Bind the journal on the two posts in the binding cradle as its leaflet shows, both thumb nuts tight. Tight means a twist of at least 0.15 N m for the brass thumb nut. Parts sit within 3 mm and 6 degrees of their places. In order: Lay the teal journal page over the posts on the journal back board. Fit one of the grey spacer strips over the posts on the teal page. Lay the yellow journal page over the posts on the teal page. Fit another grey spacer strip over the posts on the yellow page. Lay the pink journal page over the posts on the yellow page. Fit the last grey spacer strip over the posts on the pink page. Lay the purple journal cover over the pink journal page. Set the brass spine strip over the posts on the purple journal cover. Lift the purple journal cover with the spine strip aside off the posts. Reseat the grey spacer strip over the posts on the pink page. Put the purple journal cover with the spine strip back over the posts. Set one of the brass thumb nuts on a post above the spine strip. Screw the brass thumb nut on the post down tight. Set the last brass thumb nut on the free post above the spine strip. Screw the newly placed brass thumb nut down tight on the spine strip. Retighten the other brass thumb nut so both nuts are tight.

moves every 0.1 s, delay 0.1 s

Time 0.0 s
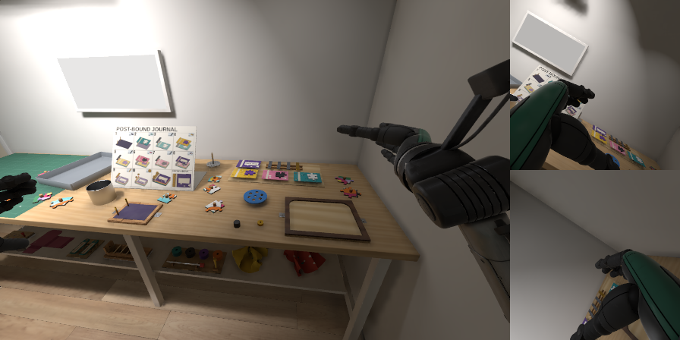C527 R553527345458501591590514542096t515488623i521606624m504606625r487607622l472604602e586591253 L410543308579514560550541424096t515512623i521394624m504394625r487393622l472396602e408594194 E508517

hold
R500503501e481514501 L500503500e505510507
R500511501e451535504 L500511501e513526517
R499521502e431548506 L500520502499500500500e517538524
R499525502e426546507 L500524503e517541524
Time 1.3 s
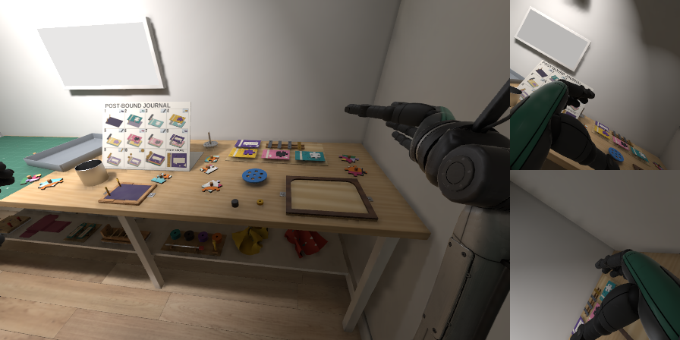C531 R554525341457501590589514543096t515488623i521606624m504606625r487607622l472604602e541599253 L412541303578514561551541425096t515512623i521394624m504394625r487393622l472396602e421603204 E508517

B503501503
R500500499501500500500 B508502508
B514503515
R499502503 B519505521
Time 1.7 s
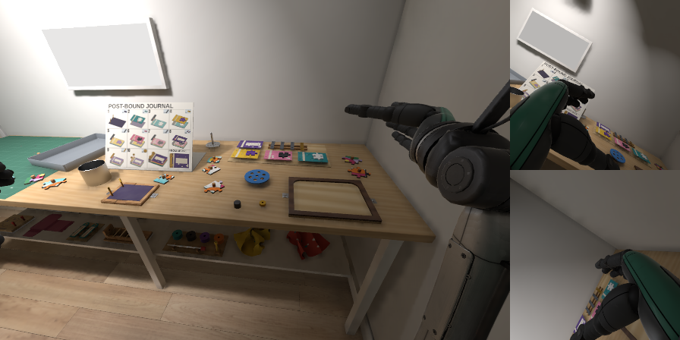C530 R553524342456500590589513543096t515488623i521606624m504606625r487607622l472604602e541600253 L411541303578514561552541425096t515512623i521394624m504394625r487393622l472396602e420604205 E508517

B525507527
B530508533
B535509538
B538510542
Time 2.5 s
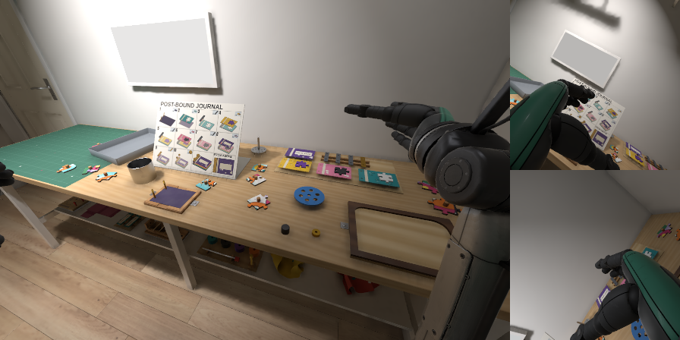C531 R546526341455500589589513544096t515488623i521606624m504606625r487607622l472604602e535601249 L404542300577514562552541425096t515512623i521394624m504394625r487393622l472396602e415605200 E508517

B545513549
B544512547
B541511545
B538511542
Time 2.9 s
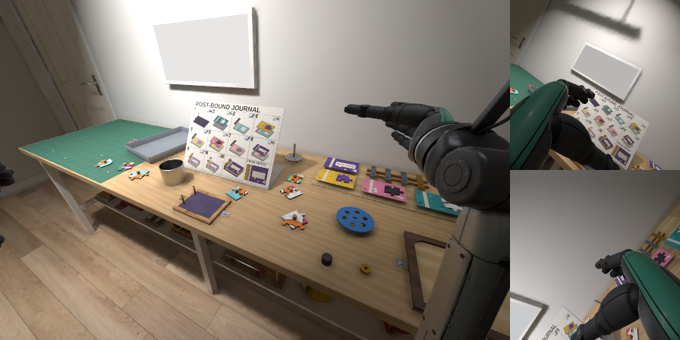C532 R552525343457501590589513543096t515488623i521606624m504606625r487607622l472604602e540600251 L410542304578514561551541425096t515512623i521394624m504394625r487393622l472396602e419604204 E508517

B534510537
B530508532
B525506527
B520505522
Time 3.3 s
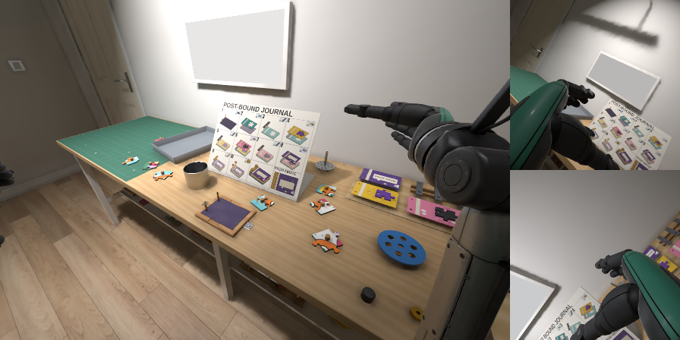C531 R553523340457501590589513543096t515488623i521606624m504606625r487607622l472604602e540598249 L411540302578514561551541424096t515512623i521394624m504394625r487393622l472396602e420602202 E508517

B514503515
B508502508
hold
hold
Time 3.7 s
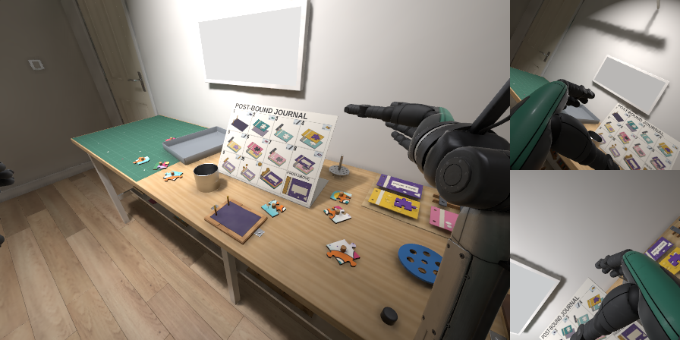C532 R548525338456501590589513543096t515488623i521606624m504606625r487607622l472604602e535600249 L406542299578514561552541425096t515512623i521394624m504394625r487393622l472396602e415604200 E508517

hold
hold
hold
hold
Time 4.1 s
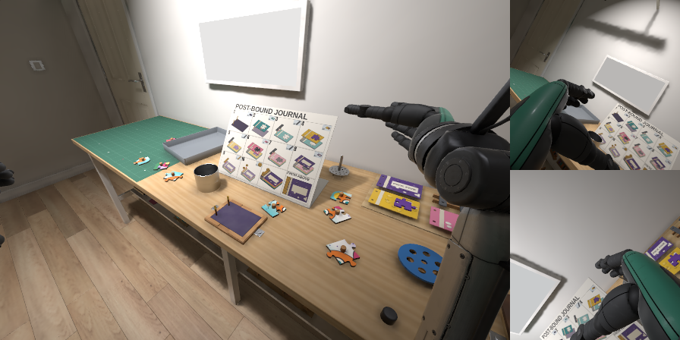C531 R548525338456500590589513543096t515488623i521606624m504606625r487607622l472604602e535600249 L406542299578514561552541425096t515512623i521394624m504394625r487393622l472396602e415604200 E508517

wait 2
R498499501500499499500
R494497503500498496500
R487495505501496493500e511499505
R480493508501493489500e518498508
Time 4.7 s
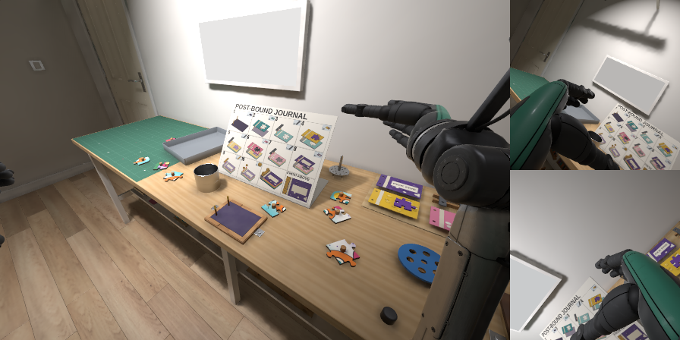C531 R546524339455502589589510545096t515488623i521606624m504606625r487607622l472604602e536600250 L406542299578514561552541425096t515512623i521394624m504394625r487393622l472396602e415604200 E508517

R475493510501491485500e524496511
R470494512500490481500e529494513
R467498514500489477500e534492515
R466502516499488474500e539488515
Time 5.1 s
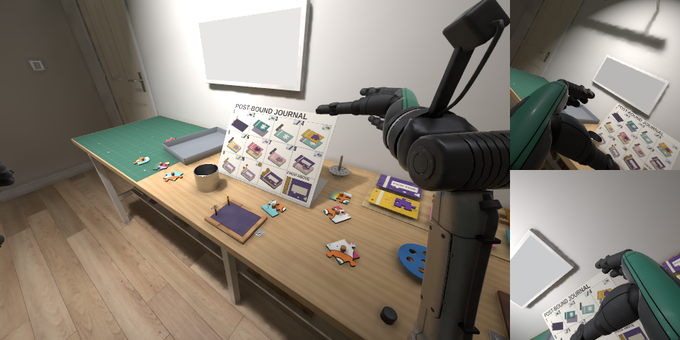C531 R534522343445513583582489556096t515488623i521606624m504606625r487607622l472604602e545598254 L406542299578514561552541425096t515512623i521394624m504394625r487393622l472396602e415604200 E508517

R469509518497488471500e544484515
R476516519496489469500e548479514
R486525521494490468500e551475512
R500531524492492467500e554470509
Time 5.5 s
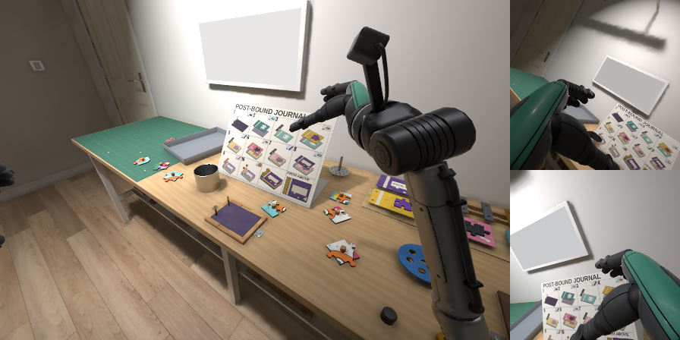C531 R522528350444540573561461569096t515488623i521606624m504606625r487607622l472604602e562592261 L406542299578514561552541425096t515512623i521394624m504394625r487393622l472396602e415604200 E508517

R517535525490494467500e555465505
R536538525488497468500e555461499
R556537524486500470500e553458494
R575533520485504472500e551456487
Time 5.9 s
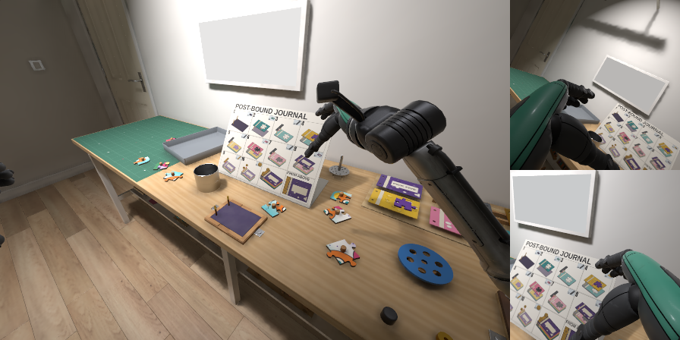C531 R532544361466572561534449579096t515488623i521606624m504606625r487607622l472604602e584578263 L406542299578514561552541425096t515512623i521394624m504394625r487393622l472396602e415604200 E508517

R591527513485506476500e548456481
R604520505485509480500e544457475
R613513495485511484500e539459470
R616506485486513488500e534462466
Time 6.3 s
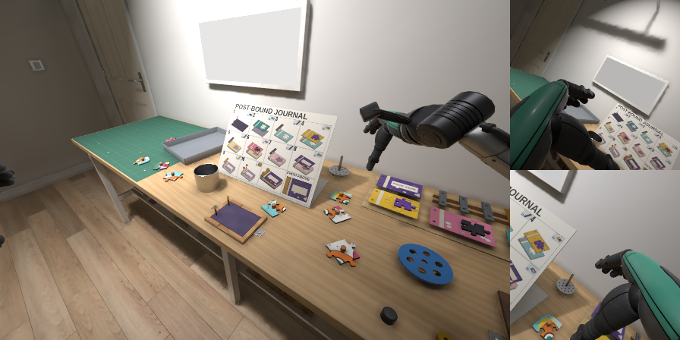C531 R571555365499589545527457586096t515488623i521606624m504606625r487607622l472604602e604560256 L406542299578514561552541425096t515512623i521394624m504394625r487393622l472396602e415604200 E508517

R615501475487514492500e528466464
R610498466488514495500e523472462
R602495459491514498500e519475461
R592496454493513500500e515482462
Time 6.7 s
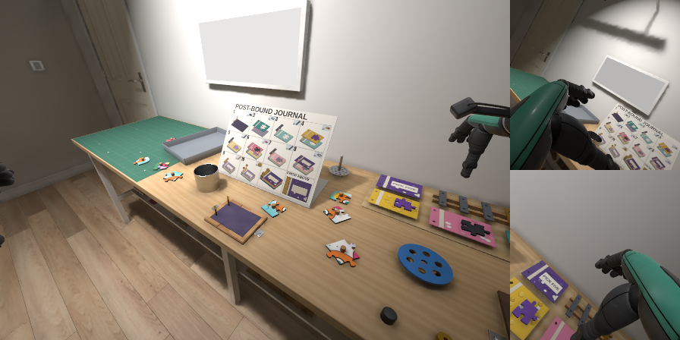C531 R619556354515595527539469587096t515488623i521606624m504606625r487607622l472604602e617546241 L406542299578514561552541425096t515512623i521394624m504394625r487393622l472396602e415604200 E508517

R581496453495512502500e511486465
R568497454496511503500e508489470
R555498459497510503500e505493473
R543499465498507502500e504495479
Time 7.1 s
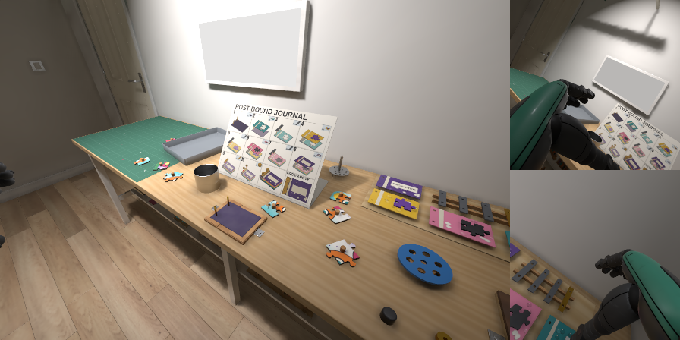C531 R652555335516597518554476580096t515488623i521606624m504606625r487607622l472604602e622539227 L406542299578514561552541425096t515512623i521394624m504394625r487393622l472396602e415604200 E508517

R531499474498505502500
R519499483499504501500
R508499492
hold
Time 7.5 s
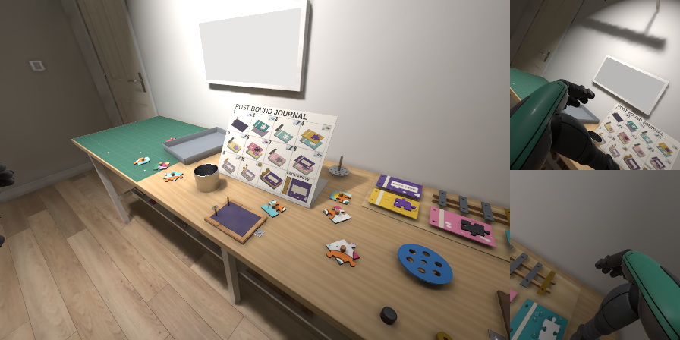C531 R664555325515598515561479577096t515488623i521606624m504606625r487607622l472604602e623538220 L406542299578514561552541425096t515512623i521394624m504394625r487393622l472396602e415604200 E508517

R499500500
hold
hold
hold
R500509500499500501500t500503501i500497501m500497500r500497500l500498501
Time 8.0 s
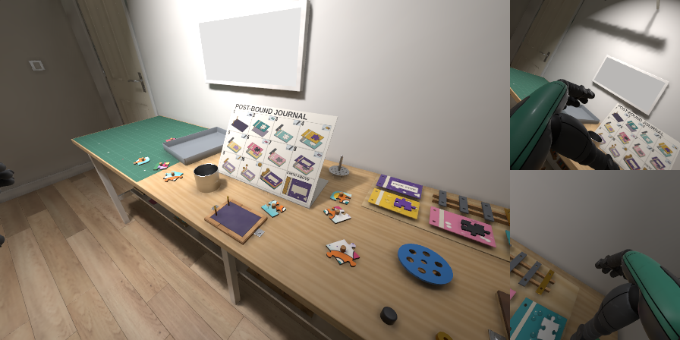C531 R664555325515598515561479577096t515488623i521606624m504606625r487607622l472604602e623538219 L406542299578514561552541425096t515512623i521394624m504394625r487393622l472396602e415604200 E508517

R500521500498500503500t500505501i500498501m500499500r500496500
R501534500497500504500t500514503i500493502m500496500r500497500l500498501
R501542500496500504500t500503501i500497501m500498500
R500549500495500505500t500497500i500501500
